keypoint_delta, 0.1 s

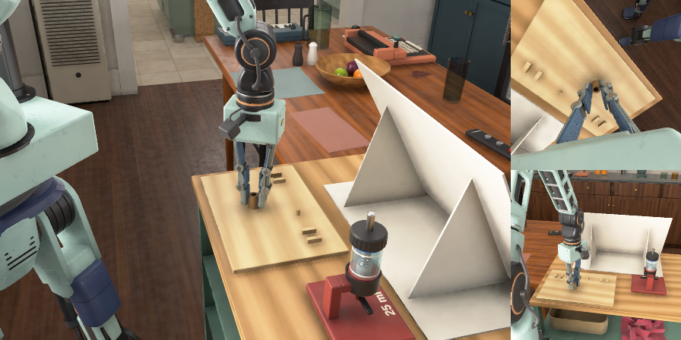R 1 528 823, 0 100 1, -97 -1 25, 20. Base. Camera 566, 0 50 86, 100 -1 0

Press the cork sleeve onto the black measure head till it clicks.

R500488500491500502509500498
